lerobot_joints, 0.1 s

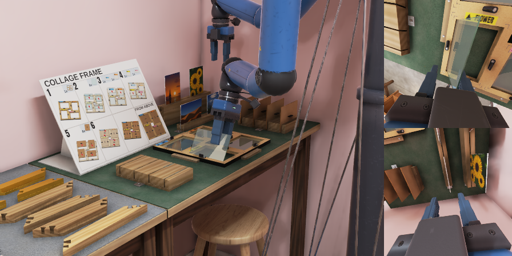R joints 14 36 67 0 -103 -104, 627 -349 229, 1 0 -100, 100 0 1, 43. L joints -39 -3 92 -16 -101 37, 340 82 67, 0 34 -94, 0 -94 -34, 44. Torso joints 820. Base. Camera -549 1426 614, 57 -77 -30, -81 -59 -1
{"right_j1.pos": 13.7, "right_j2.pos": 36.3, "right_j3.pos": 67.4, "right_j4.pos": 0.0, "right_j5.pos": -103.4, "right_j6.pos": -103.6, "right_grip.pos": 46, "left_j1.pos": -39.0, "left_j2.pos": -3.1, "left_j3.pos": 92.1, "left_j4.pos": -15.7, "left_j5.pos": -101.4, "left_j6.pos": 37.3, "left_grip.pos": 47, "t1.pos": 819.6, "forward.pos": 0.0, "left.pos": 0.0, "turn_left.pos": 0.0}

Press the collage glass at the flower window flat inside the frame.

{"right_j1.pos": 13.7, "right_j2.pos": 36.3, "right_j3.pos": 67.4, "right_j4.pos": 0.0, "right_j5.pos": -103.4, "right_j6.pos": -103.7, "right_grip.pos": 46, "left_j1.pos": -39.0, "left_j2.pos": -3.1, "left_j3.pos": 92.1, "left_j4.pos": -15.7, "left_j5.pos": -101.5, "left_j6.pos": 37.3, "left_grip.pos": 46, "t1.pos": 819.6, "forward.pos": 0.0, "left.pos": -0.1, "turn_left.pos": 0.0}
